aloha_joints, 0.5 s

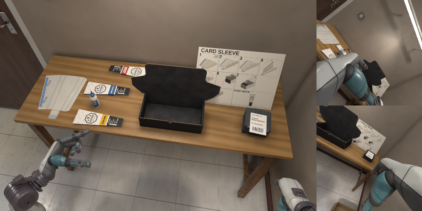R joints 38 117 6 132 85 -52 54, 594 -357 207, 0 0 -100, 100 0 0, 83, tips 21 -14 152, 22 125 154, 9 54 93. L joints 39 31 38 141 73 -65 86, 578 334 292, 48 -88 2, -88 -47 7, 83, tips 21 14 152, 22 -125 154, 8 -54 93. Torso joints 282. Base. Camera 274 -51 1082, 56 18 -81, 27 -96 -3
[0.679, 0.543, 0.660, 2.458, 1.267, -1.140, 1.494, 0.70, 0.021, 0.014, 0.152, 0.022, -0.125, 0.154, 0.008, -0.054, 0.093, 0.659, 2.039, 0.103, 2.311, 1.487, -0.904, 0.944, 0.70, 0.021, -0.014, 0.152, 0.022, 0.125, 0.154, 0.009, 0.054, 0.093, 0.282, 0.000, 0.000, 0.000]

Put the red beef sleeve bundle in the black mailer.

[0.680, 0.543, 0.658, 2.457, 1.268, -1.139, 1.493, 0.70, 0.021, 0.013, 0.152, 0.022, -0.130, 0.153, 0.008, -0.054, 0.093, 0.654, 2.041, 0.106, 2.310, 1.487, -0.903, 0.944, 0.70, 0.021, -0.014, 0.152, 0.022, 0.130, 0.153, 0.008, 0.055, 0.093, 0.282, 0.042, 0.056, -0.024]
